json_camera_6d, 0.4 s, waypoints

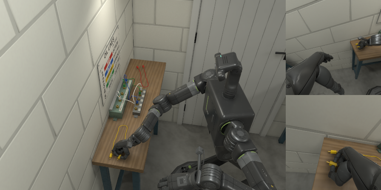R -131 359 1517, -16 91 37, -88 -30 36, 1, tips 19 35 105, 19 58 105, 7 44 69, -10 40 61, -21 39 56. L 131 369 1124, -3 45 89, 100 -5 6, 96, tips 15 12 123, 21 -106 124, 4 -106 125, -13 -107 122, -28 -104 102. Base. Camera 1296, 0 -73 -69
{"right": {"position": [-0.131, 0.359, 1.517], "rotation": [-0.445, 0.269, -0.854, -0.881, -0.301, 0.365], "gripper": 0.001, "thumb": [0.019, 0.035, 0.105], "index": [0.019, 0.058, 0.105], "middle": [0.007, 0.044, 0.069], "ring": [-0.010, 0.040, 0.061], "little": [-0.021, 0.039, 0.056]}, "left": {"position": [0.131, 0.369, 1.124], "rotation": [-0.072, -0.893, 0.444, 0.997, -0.052, 0.057], "gripper": 0.096, "thumb": [0.015, 0.012, 0.123], "index": [0.021, -0.106, 0.124], "middle": [0.004, -0.106, 0.125], "ring": [-0.013, -0.107, 0.122], "little": [-0.028, -0.104, 0.102]}, "base": [0.000, 0.000, 0.000]}

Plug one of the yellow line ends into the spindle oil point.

{"right": {"position": [-0.133, 0.336, 1.496], "rotation": [-0.454, 0.269, -0.849, -0.877, -0.306, 0.372], "gripper": 0.000, "thumb": [0.020, 0.052, 0.096], "index": [0.022, 0.043, 0.098], "middle": [0.007, 0.044, 0.064], "ring": [-0.010, 0.041, 0.057], "little": [-0.021, 0.041, 0.052]}, "left": {"position": [0.130, 0.370, 1.124], "rotation": [-0.069, -0.892, 0.446, 0.997, -0.047, 0.061], "gripper": 0.096, "thumb": [0.015, 0.012, 0.123], "index": [0.021, -0.106, 0.124], "middle": [0.004, -0.106, 0.125], "ring": [-0.013, -0.107, 0.122], "little": [-0.028, -0.104, 0.102]}, "base": [0.000, 0.000, 0.000]}
